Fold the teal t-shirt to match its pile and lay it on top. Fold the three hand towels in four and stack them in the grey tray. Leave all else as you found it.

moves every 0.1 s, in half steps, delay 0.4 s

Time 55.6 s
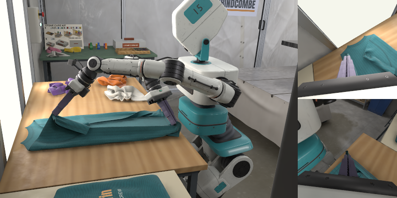C520 R532638549550573454432500427002e478594652 L405618527435575493511519598002e521568510

R494506520495506497500 L486516562495512504500
R492508519498506496500 L486522562495512504500
R494510517498506496500 L486528558495512504500
R495512518497506498500 L487536553495512504500
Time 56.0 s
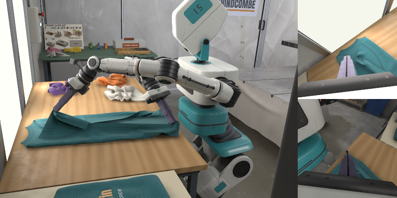C520 R531639553550571451430500429002e477595657 L402620539433574495517522596002e518569515

R494514517495506497500 L489542550493512503500
R494518513496508495500 L490546544493512503500
R497520512496508495500 L493552541495514504500
R496520509495508497500e507510526 L494556532494516506500
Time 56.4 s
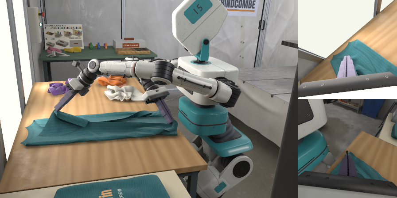C520 R530641557549568446426500433002e478599667 L399627554431572498526527593002e514573524

R497520508495508497500 L496558524492514505500
R497516505495506497500 L498548518495510504500
R499512504 L498536511496508502500
R499508502500502500500 L499520504
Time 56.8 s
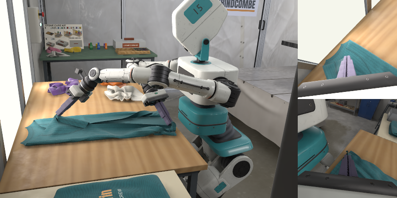C520 R529645560548565441423500437002e479602672 L397636562429570502533532589002e512578528

hold
hold
hold
hold
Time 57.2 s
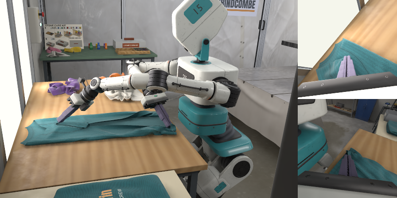C520 R528648561547562438420500440002e480604676 L396646566428569504539536585002e510583529

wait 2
R500498500 L501488491501498498500
R500494500 L504472483504494498500
R500492500 L506456473507492497500
R502490501500498500500 L507450464508490495500
R502490501 L508446458506488494500
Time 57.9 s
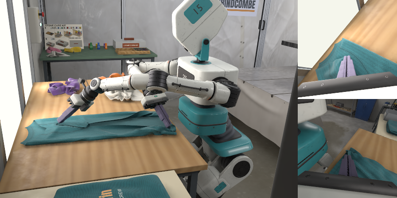C520 R528648561547563438420500440002e480604676 L397645565428569504539535585002e510582528

R499490502 L510448456506486494500
R499490502 L510450452508486495500e512470482
R500490500498498499500 L511456447508484495500
R500490500 L513460444508484495500
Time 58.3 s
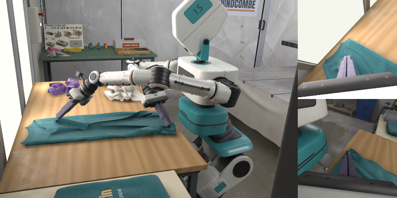C520 R528646561547563438421500439002e480604676 L398636559430571503534530589002e512578525

R499490502 L512466441508484495500
R500492500 L514472438508486495500
R502492501 L514474435508486495500
R502492501 L515476433508484495500
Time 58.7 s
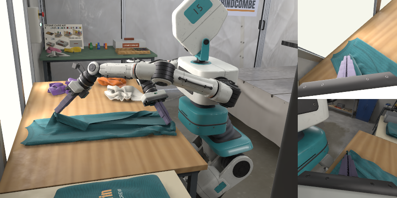C520 R528644561549562438422500438002e480603677 L401624546432574498523524594002e516571519

R500492500 L515480436507484497500
R499494502 L514482438507486497500
R501494503 L512486448504490498500
R500498507500502500500 L500502493497500501500
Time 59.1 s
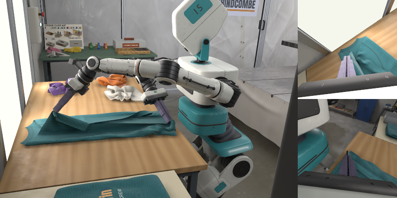C520 R528642562548562438422500438002e480602677 L404618532435576495513517598002e519569512

R498504511 L491522539493512503500
R495506511500502500500 L486534562491516503500
R496508509 L486534562490518505500
R499508509500502500500 L488534559491516506500
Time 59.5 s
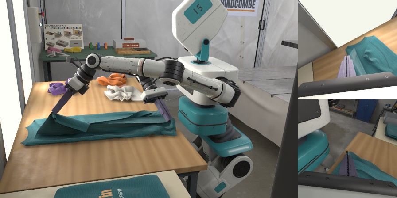C520 R528641562548562438421500438002e481602678 L406616523436577493507515599002e521568508

R499510509 L489538557494514506500
R496510509 L488542554495514504500
R496512509 L488546554495512504500e484516528
R499514509 L490550548495510504500e484516528
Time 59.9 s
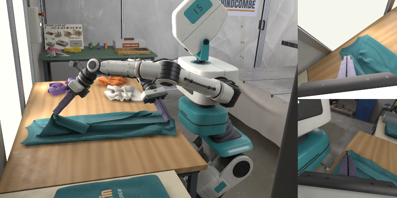C520 R528642565547562437421500439002e481603681 L403623537433574496519522596002e518570512

R499514509 L490550544495510504500
R497514508 L491554539496510502500
R498512506 L491558535496508502500
R499510504 L495548526498506503500
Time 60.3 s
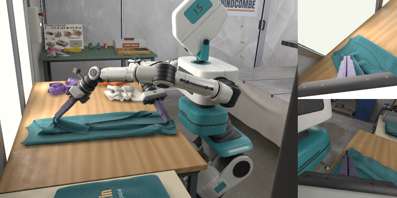C520 R527645567547562437420499440002e482604683 L401633548431572499526527593002e515574518

R499508504 L497532515498506503500
L500518507
hold
L500502500
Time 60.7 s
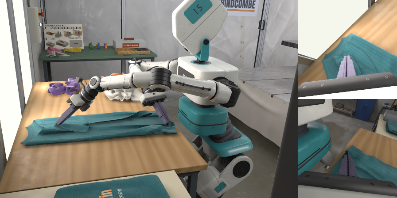C520 R527647568547562437420500440002e483606684 L399645556429571501531530590002e512580522

hold
hold
hold
R497500508 L495502518497504501500
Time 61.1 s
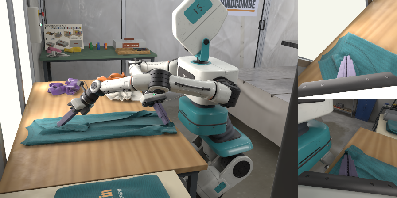C520 R527648568547562437420499440002e483606685 L399647557429570502533531589002e512581522

R495500516 L491502535496506502500
R494500520 L490502544496508502500
R494500517500500500511 L490498541498508503511
R495500511 L492500526499504502500
hold
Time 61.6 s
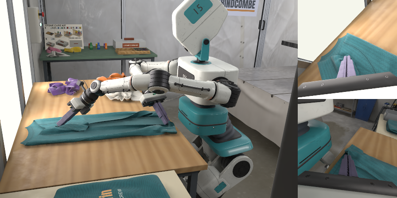C520 R526648570547562437420499440002e484606687 L398647560428570503534532588002e511582525

L500500500
hold
hold
hold
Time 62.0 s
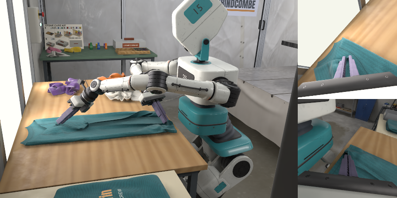C520 R525648572547562437420499440004e485606689 L396647566428569504537534587013e510584529

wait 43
R500500500501500498513 L500500500500500500513
hold
R500500500500500500500
hold
hold
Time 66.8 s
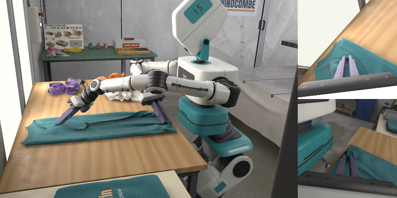C520 R525648572547562437420500440013e485606689 L396647566428569504537534587013e510584529

hold
hold
hold
R499498502502500501503 L500498500500500500503
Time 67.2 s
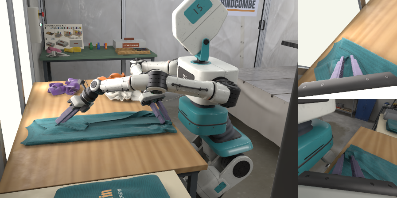C520 R525648572547562437420500440026e485606689 L396647566428569504537534587026e510584529

R496484507503502502500 L503484499504494498500
R488468514507504504508 L507464497508488498508
R476448525510508507500e505448518 L516446494512482496500
R464436534515514510504 L525436488516476494512
R452434538517522511500 L530436484516474494500
R443436539515526510500 L532444480514476493503
R443442537514528507500 L531452478512478493500
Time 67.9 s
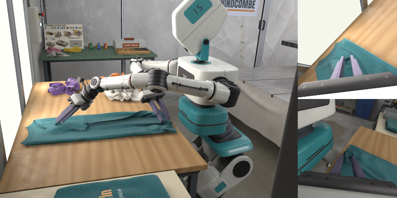C520 R524644574545565438419500441034e486603690 L397643566428569503533531589026e511581529

R443450532514530507505 L531458475512480493500
R442456527516530505500 L529464474510482495500
R443460525514530504500 L529468474508484495504
R444464523512532503500 L529472474508486495500e520470484
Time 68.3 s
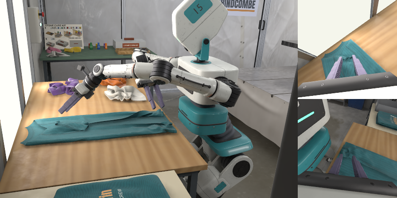C520 R512628583528575441410500456038e491588698 L404629562432573498515517597041e515569525

R445468522511532502503 L527474473508488495500
R447472518509532501500e512470500 L526478471505490496500
R447476515509532501500 L524482470505490496500
R447476515509534501500 L526482471505490496500
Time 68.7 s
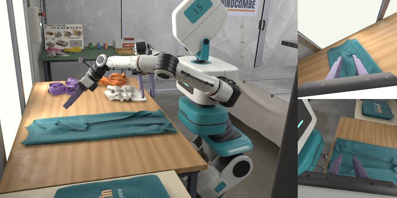C520 R501620589514582444403500475043e493582700 L410622557434575495504511599045e518564521

R446478513507534500500 L526484471505492496503
R446482513506534502500 L523486472502492497500
R449484512506534502503 L523488472502494497504
R449486512506534499500 L523490472502494497500
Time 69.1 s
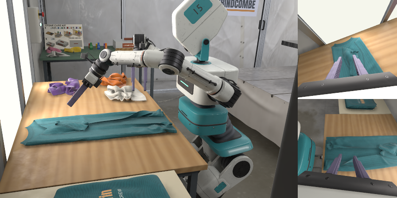C520 R488613593498586449400500503046e496574700 L417616550437577493495505600045e524558515

R449486509504534498500 L522490469502494497500
R450488508503534499500 L521492471502496497500
R451490509504534501500 L521492471502496497500
R452490507503532499500e500476481 L521494471502496497500
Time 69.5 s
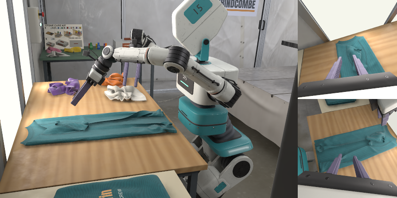C520 R476608596486588455404499529046e496570697 L422613544439579491489503599049e528556510

R451492506503532499500 L521494471502496497500
R451492506503534499500 L521496471
R451494506502534501500 L520496470501498498500
R452494504500534500500 L520498470501498498500
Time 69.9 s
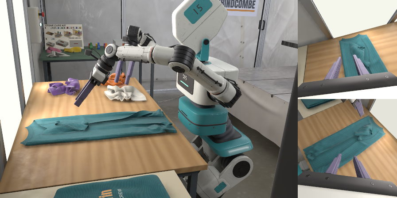C520 R466606598477590462414499550049e495568694 L426611538441580491486501599049e531555506

R453496505500534500500 L521498471501498498500
R455498504500534500500 L521498471
R456498502500534500500 L519498472499498497500
R463498502502528501500 L514500475
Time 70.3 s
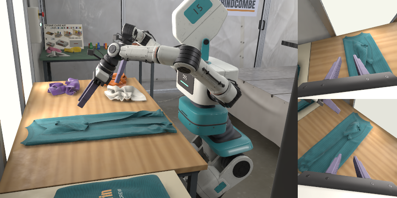C520 R454604599468590471431499573049e494563688 L431610530443581491484500599049e536554499

R475498502502518501500 L511500483501500498500
R487498501499510502500
hold
L500500500
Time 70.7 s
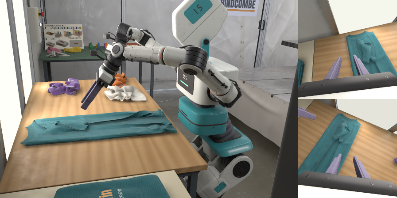C520 R444604600463591480452500588049e493561682 L436610524444582490483500598049e540554495

Le502494504
hold
hold
R480502494499500502500 L487502501
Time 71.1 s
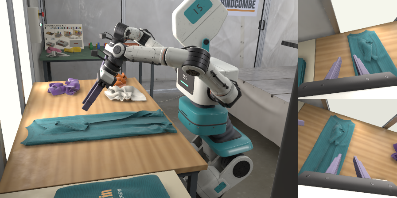C520 R442604600461590483458499591049e492560681 L437610523444582491483500599049e541554494

R457504486498502506500 L472504499501500503500
R433508478496504509500 L458510499498500506500
R418510473494506513497 L446510498497500508497
R410514473494506513500e482510462 L441514499499500509500
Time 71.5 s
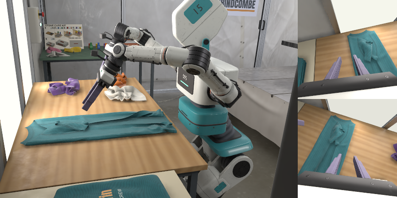C520 R442604600461590482458499591049e492560681 L437610523444582490483500599049e541553494

R410518470495506516500 L441518499498500511500
R411522468494504517500 L442522498498500511500
R413528469494504517500 L442526498500502512500
R413534472494504517500 L439530498500502512500
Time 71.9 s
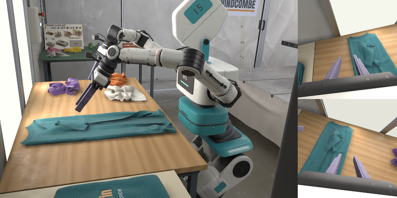C520 R426606595454587481461499592049e488563673 L426611522441580490483500599048e534557499

R417536470494502517500 L441532499497500512500
R419538471494500517500 L441534499497500512500
R420542472494500517497 L442538498498500513500
R421546470492500519500 L440542497498502513500
